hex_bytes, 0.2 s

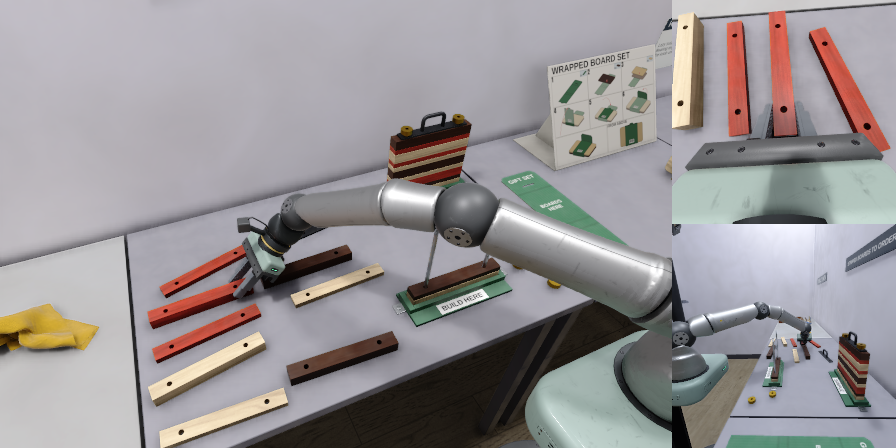R -223 752 618, -64 71 -30, -43 0 91, 30. Camera 777, 0 68 74, 100 1 0

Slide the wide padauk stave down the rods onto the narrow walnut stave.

8248017DC800800800FF8
